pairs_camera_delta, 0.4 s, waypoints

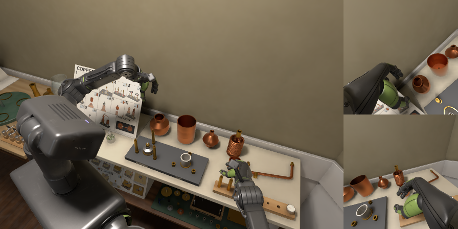R 210 210 909, -47 12 87, 77 -43 48, 23, tips 15 28 125, 23 66 125, 6 66 125, -10 40 66, -21 39 59. L -103 -88 1058, -1 74 67, -53 56 -63, 58, tips 15 -10 124, 23 -83 126, 6 -83 125, -10 -40 66, -21 -39 60. Base. Camera 909, 1 -74 -67

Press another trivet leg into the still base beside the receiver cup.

R: position x=+62 y=+35 z=-9 rotation rx=+0.0 ry=+2.9 rz=+3.0 grip=-1 thumb thumb_x=+0 thumb_y=+0 thumb_z=+0 index index_x=-1 index_y=+0 index_z=+0 middle middle_x=+0 middle_y=+0 middle_z=+0 ring ring_x=+0 ring_y=+0 ring_z=+0 little little_x=+0 little_y=+0 little_z=+0 | L: position x=+0 y=+0 z=+0 grip=+1 thumb thumb_x=+0 thumb_y=+0 thumb_z=+0 index index_x=+0 index_y=+0 index_z=+0 middle middle_x=+0 middle_y=-1 middle_z=+0 ring ring_x=+0 ring_y=+0 ring_z=-1 little little_x=+0 little_y=+0 little_z=+0
